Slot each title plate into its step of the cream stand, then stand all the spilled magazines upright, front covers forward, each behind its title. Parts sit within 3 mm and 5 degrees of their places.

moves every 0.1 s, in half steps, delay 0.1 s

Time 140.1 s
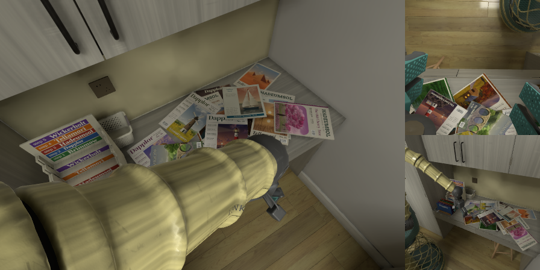C556 R517644291499600500403499476112e456510221

hold
R500494500
R500482500e500484500
R500468500e501466501
R499456499e500458500
R499448499e496458493
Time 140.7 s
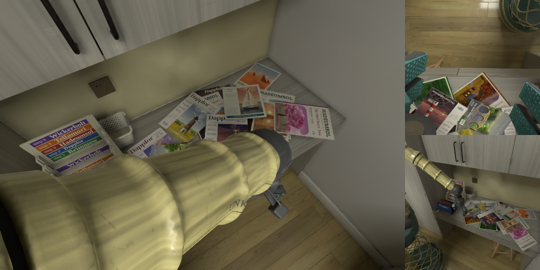C556 R517639291499600500403499476112e456507221

R500450500e497458494
R500458500e500460500
R500462500e501460501
R500464500e501460501
R499460499e500460500
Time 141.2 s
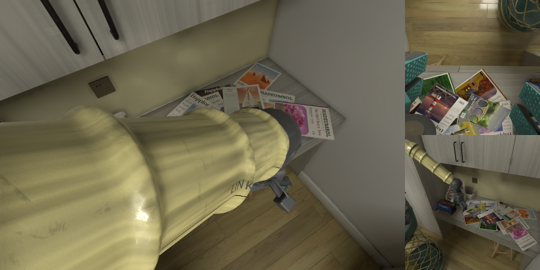C556 R517627291499600500403499476112e455495220

R499460499e500460500
R497464500e500460503
R500476500e504464510
R500490500e503480508
hold
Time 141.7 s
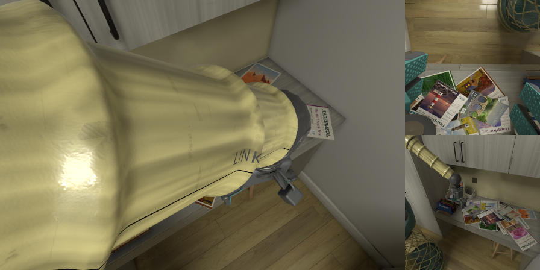C556 R517618291499600500403499476112e456485221

hold
hold
hold
hold
Re520492492
